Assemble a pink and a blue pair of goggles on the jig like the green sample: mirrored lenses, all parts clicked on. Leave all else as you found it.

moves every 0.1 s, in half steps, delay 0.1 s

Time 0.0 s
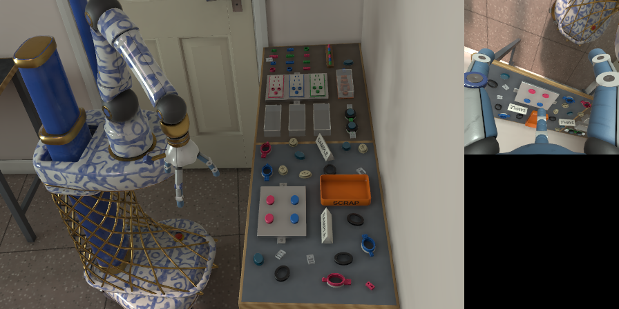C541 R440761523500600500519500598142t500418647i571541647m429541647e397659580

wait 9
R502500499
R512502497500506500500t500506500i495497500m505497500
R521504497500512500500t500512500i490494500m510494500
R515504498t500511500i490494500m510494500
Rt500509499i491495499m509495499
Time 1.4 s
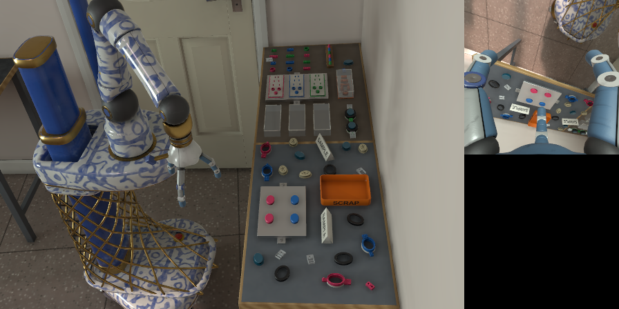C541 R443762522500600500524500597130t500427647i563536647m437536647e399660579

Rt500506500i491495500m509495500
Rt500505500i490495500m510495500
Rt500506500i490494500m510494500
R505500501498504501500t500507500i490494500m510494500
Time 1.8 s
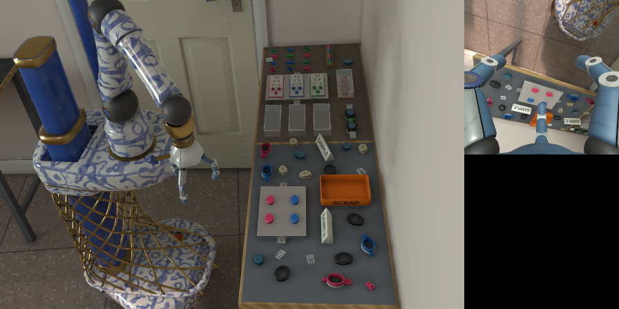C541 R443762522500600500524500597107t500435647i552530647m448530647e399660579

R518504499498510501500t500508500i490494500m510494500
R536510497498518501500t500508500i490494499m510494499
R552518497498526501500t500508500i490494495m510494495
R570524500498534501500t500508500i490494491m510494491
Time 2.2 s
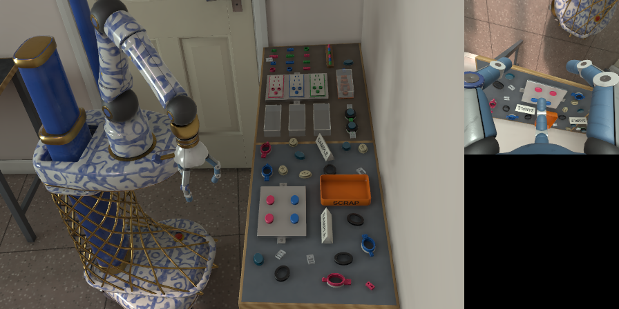C541 R449763522500600498535502594082t500445647i540523646m460523646e404661576

R586532504498542501500t500508500i489494487m511494487
R600540512497550499500t500511496i496498494m504498494
R608546521496554498500t500512492i497498495m503498495e572536476
R611552534498556497500t500512489e573542477
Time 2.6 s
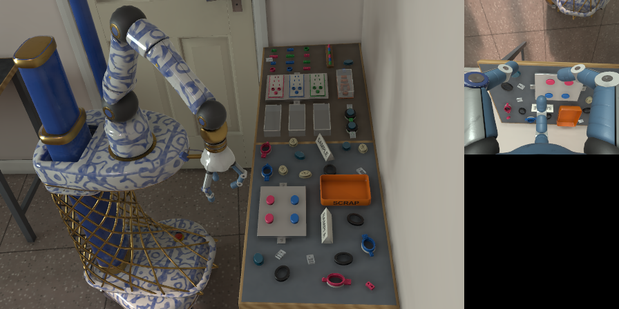C541 R469771524498600498564503577057t500457645i529517635m471517635e419668571

R612560543498558497500t500511491i497498498m503498498e576546487
R611564553498558497500t500516495i485491491m515491491e579550495
R604564561500556496500t500498500i500500499m500500499e573552501
R592564564501554495500t500498498i502501500m498501500e567552507
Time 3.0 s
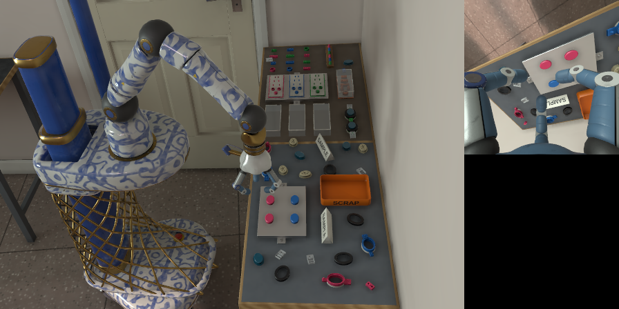C541 R493784534498600498590503543033t500474635i521512630m479512630e437679569

R580560564501550495500t500495499i507505504m493505504e557550510
R565554559502542496500e547544512
R549544550501534497500t500500499i502501501m498501501e536536509
R535532539501526497500t500500499
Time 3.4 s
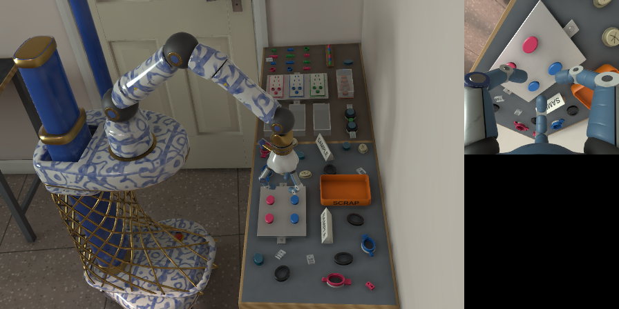C541 R509797547499600499600501509046t500469634i526516633m474516633e448689572

R521518523501514497500
R508508509501506497500
hold
hold
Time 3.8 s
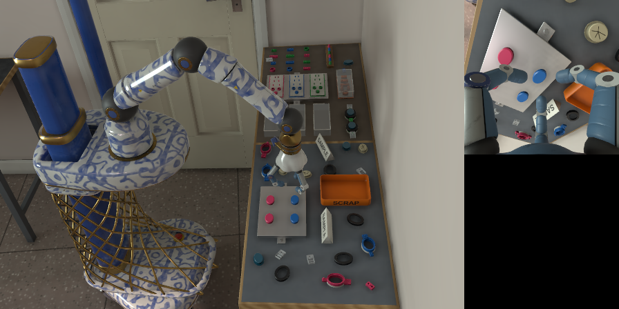C541 R513801551500600500600500499047t500469633i527516633m473516633e450691573

hold
hold
B501499500
B505494501
B512487503
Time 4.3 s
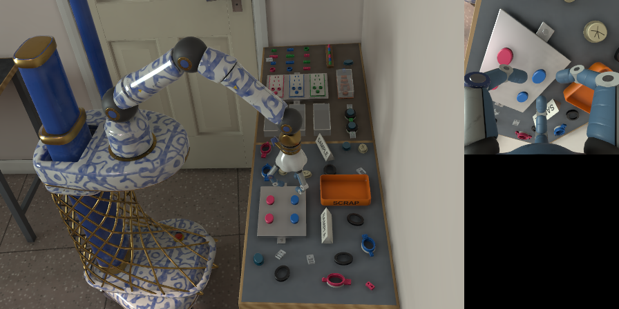C541 R513801551500600500600500499047t500469633i527516633m473516633e450691572

B519478505
B525471507
R499500498 B530465508
B535461509
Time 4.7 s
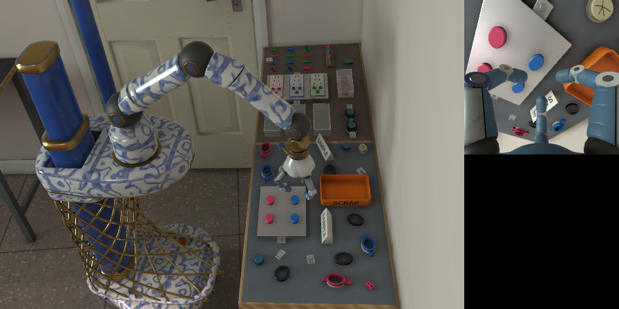C541 R521801542500600500600500501047t500469633i527516633m473516633e459691560

B539457510
B541454511
B542453511
B540454511
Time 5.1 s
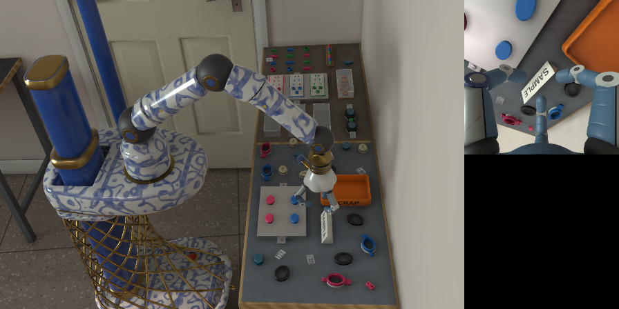C541 R536801524500600500600500504047t500469633i527516633m473516633e473691540

B540455511
B537458510
B533463508
B527469507
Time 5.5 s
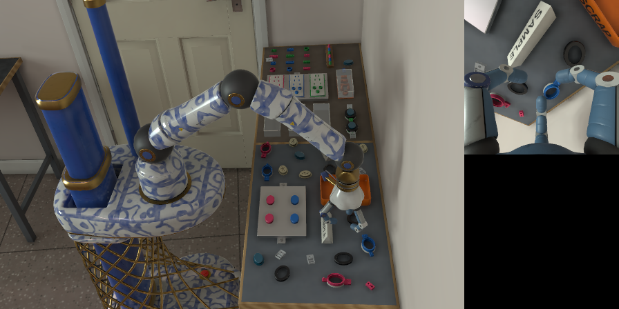C541 R551801507500600500600500507047t500469633i527516633m473516633e488691522

B522475506
B516481504
B510489502
hold
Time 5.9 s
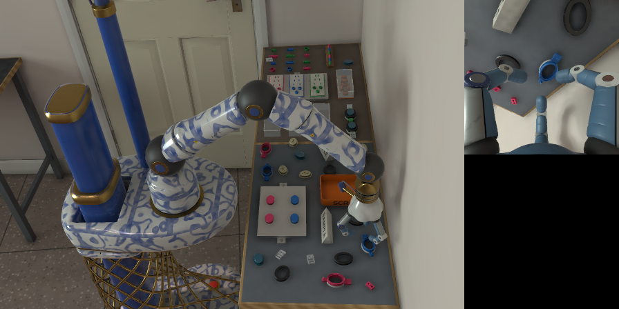C541 R559801499500600500600500508047t500469633i527516633m473516633e494691514

hold
hold
hold
hold
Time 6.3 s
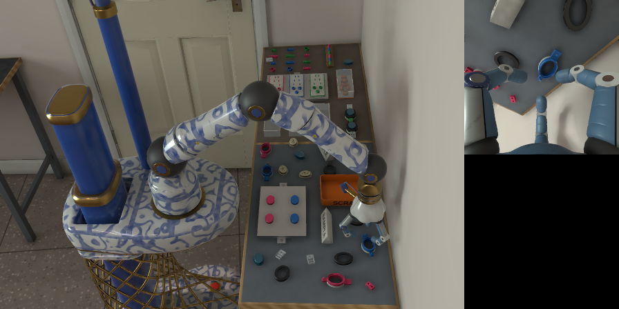C541 R560801499500600500600500509047t500469633i527516633m473516633e495691514

hold
R507514503
R515530505
R517540506
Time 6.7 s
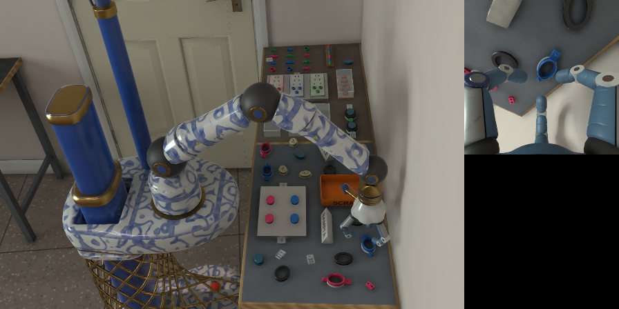C541 R561804499500600500600500509047t500469633i527516633m473516633e497694514

R515544505
R509546504
R504542502
R503528501
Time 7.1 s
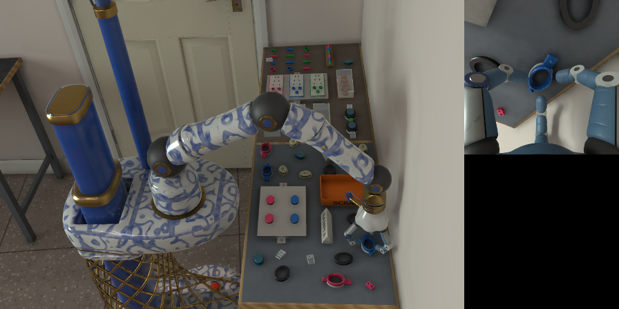C541 R563814500500600500600500509047t500469633i527516633m473516633e501700513

R502514499
R500506500
hold
hold
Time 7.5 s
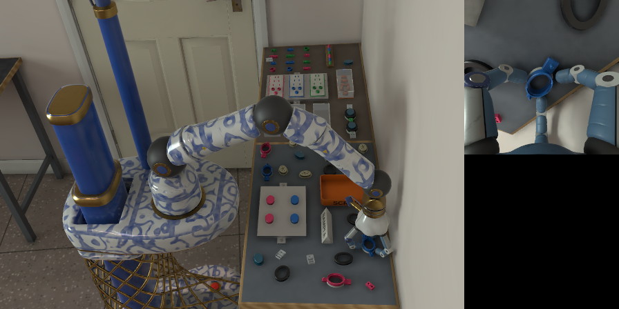C541 R564816500500600500600500509047t500469633i527516633m473516633e502702513

Rt500504500i495498500m505498500
hold
Ri495497500m505497500
Rt500506500i496497500m504497500
Rt500503499i498498499m502498499
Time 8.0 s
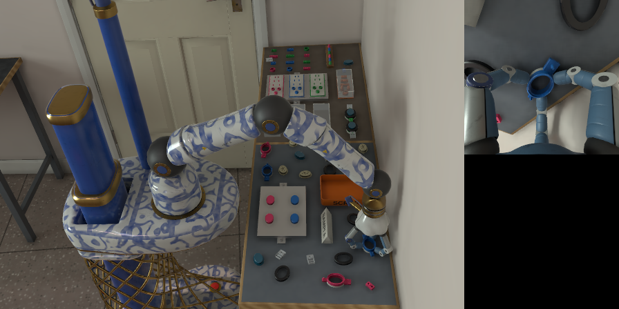C541 R564816500500600500600500509037t500473633i523513633m477513633e502702513

Rt500504498i495497497m505497497
Rt500505496i493496495m507496495
hold
hold
Rt500505498
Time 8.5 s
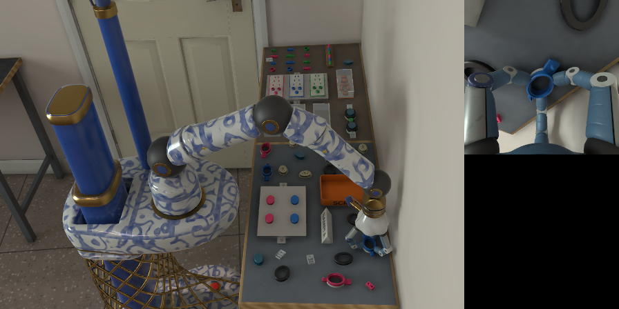C541 R564816500500600500600500509035t500474632i522513632m478513632e502702513

hold
hold
R500490500
R498478501
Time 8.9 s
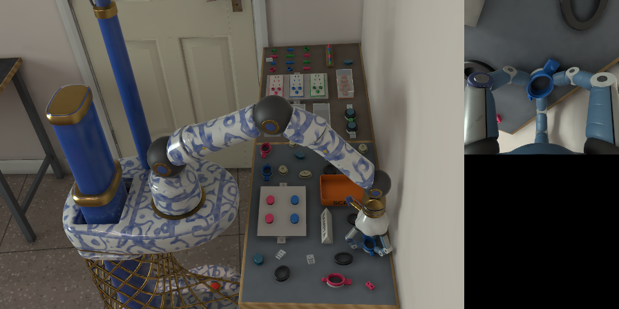C541 R564815500500600500600500509035t500474632i522513632m478513632e501701513

R493462504
R487452510501502502500
R472450526501506502500
R454452544500506500500
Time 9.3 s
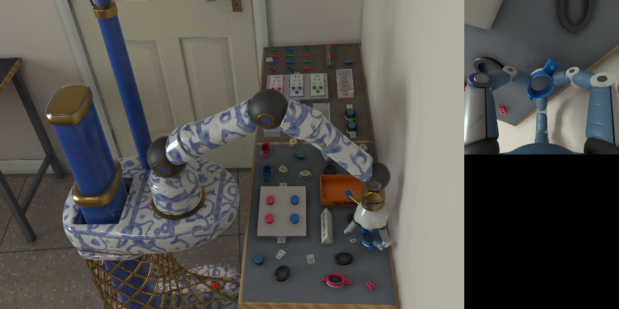C541 R562807502500600500600500507035t500474632i522513632m478513632e497693516

R438468556500506500500
R429484564501508502500
R426494568499506503500
R425498569498506501500
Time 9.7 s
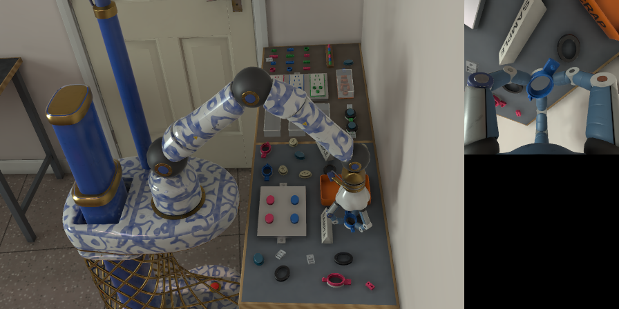C541 R548801515500600500600500502035t500474632i522513632m478513632e487681523

R425500569501506502500
R426500568501506502500
R426500568501508502500
R427500565501508502500
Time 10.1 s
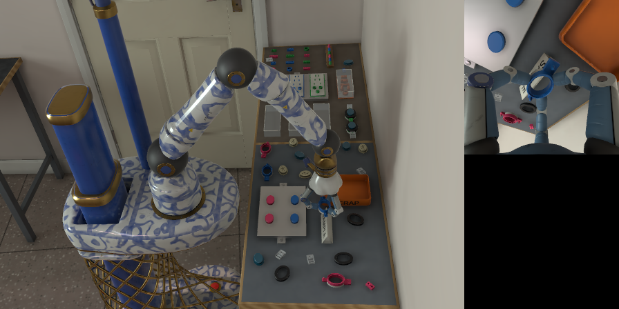C541 R531801530501600500600499497035t500474632i522513632m478513632e479674531

R434504558501506502500
R445510549501506502500
R461512535501506502500
R474510523
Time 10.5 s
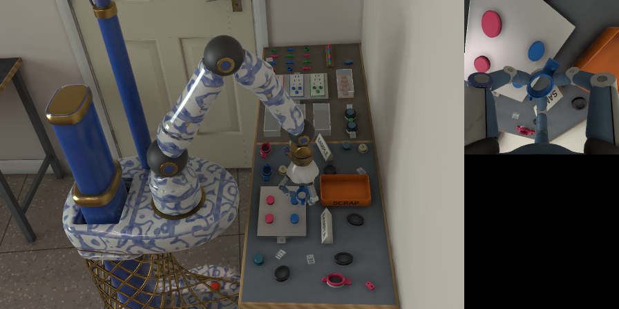C541 R519802541500600500600500492035t500474632i522513632m478513632e475671536

R490504511500502500500
R498502504
R500500500
hold
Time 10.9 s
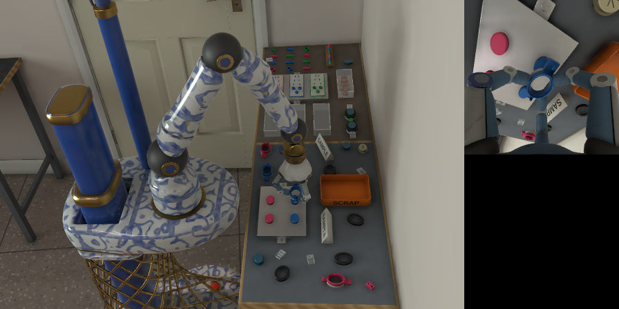C541 R516804544500600500600500490035t500474632i522513632m478513632e474671538

R500500500
R499506505
R498514508501502502500
R498520508
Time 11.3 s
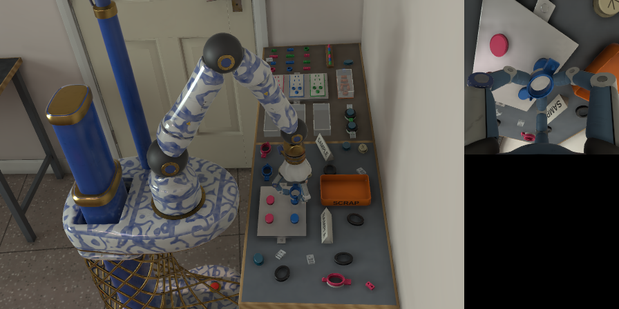C541 R516805545500600500599501490035t500474632i522513632m478513632e475672539

R498522508498502501500
R499520505
R499518503
R501512502
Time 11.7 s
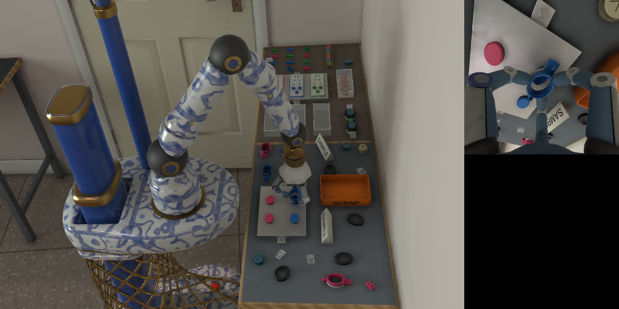C541 R515810546499600499599501489035t500474632i522513632m478513632e479675541

R498508501
R498508501
R500508500
R500510500
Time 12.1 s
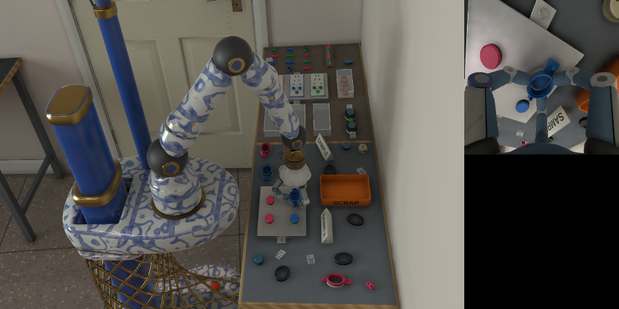C541 R515812547499600499599501489035t500474632i522513632m478513632e480676541

R500510500
R500508500
Rt500504498i496497498m504497498
Rt500501500i499499500m502499500
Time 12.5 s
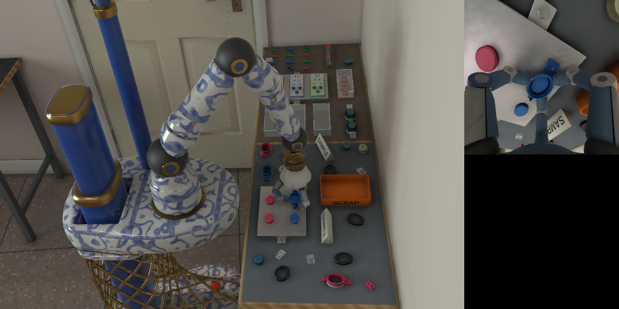C541 R515813547499600499599501489035t500474632i522513632m478513632e481677541

Rt500499500i501500500m499500500
Rt500499500i501501500m499501500
R500502500t500498500i502501500m498501500
Rt500497500i502501500m498501500
Rt500497500i503501500m497501500
Ri502501500m498501500
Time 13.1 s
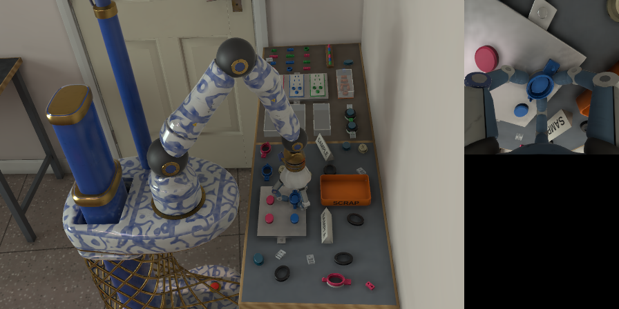C541 R515814547499600499599501489042t500470632i525514632m475514632e482677541

Rm498501500
hold
Ri501501500
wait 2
R499488498
R498474501
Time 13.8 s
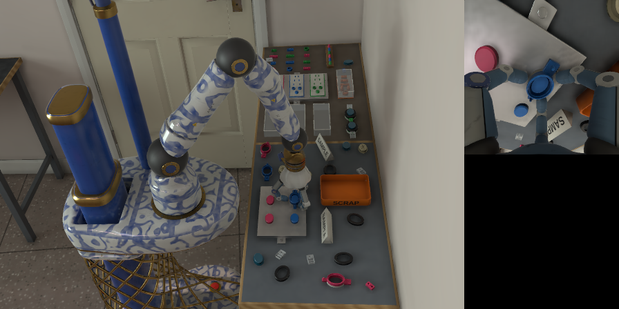C541 R515813547499600499599501489046t500469632i527516632m473515632e481676541

R493460511m499500500
R484452528
R469458553
R456470578
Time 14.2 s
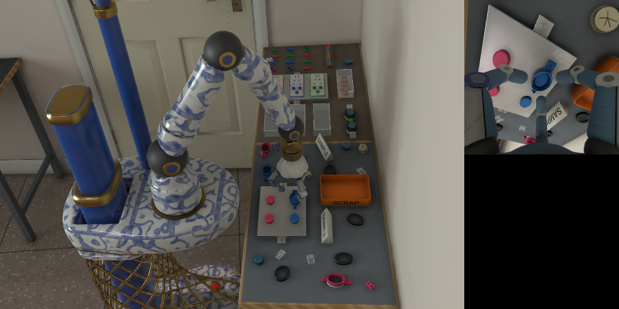C541 R513804551499600500599501489046t500469632i527516632m473515632e474672542

R449484589500498500500
R447496590
R451508585502498499500
R458516574
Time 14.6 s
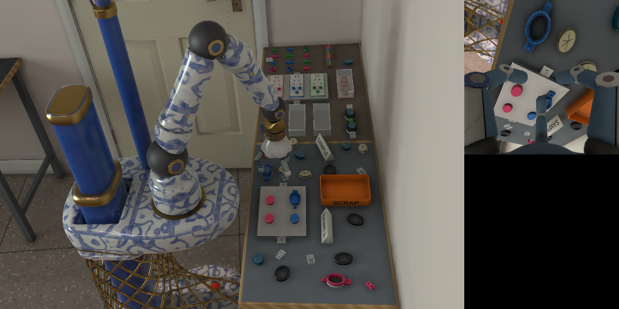C541 R500802573500600499600500490046t500469632i527516632m473515632e464669553

R468518552
R480516533
R490510515
hold
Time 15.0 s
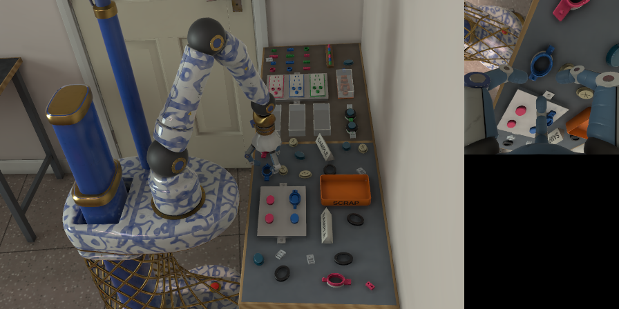C541 R495805581500600500600500490046t500469632i527516632m473515632e464671558

hold
hold
R500508504
R501520509
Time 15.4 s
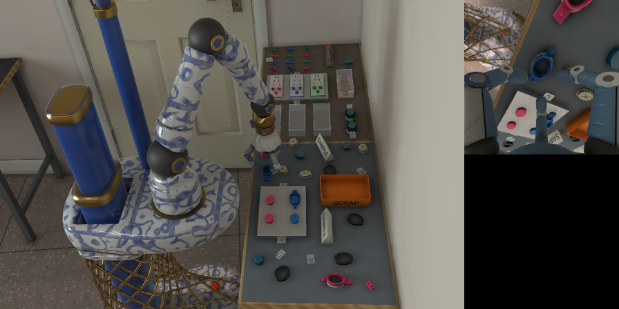C541 R495806581500600500600500490046t500469632i527516632m473515632e464671559

R499528510
R498528508
R499528505
R501526502
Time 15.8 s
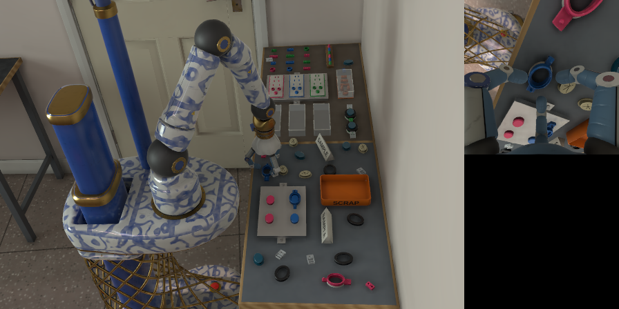C541 R495813583500600500600500490046t500469632i527516632m473515632e468676563

R500520500
R499512498
hold
hold
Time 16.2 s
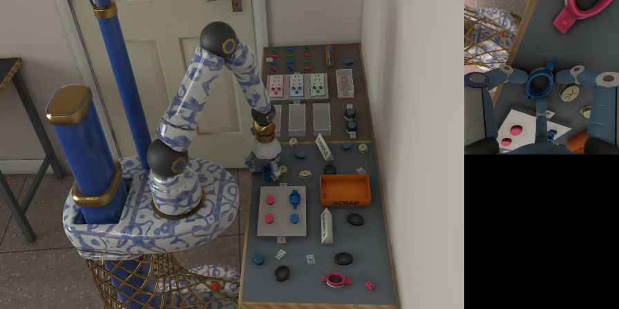C541 R495816583500600500600500490046t500469632i527516632m473515632e470678565

R500500500t500501500i498499500m502499500
Rt500504500i496498500m504498500
hold
Rt500503500i496498500m504498500
Rt500505500i497497500m504498500
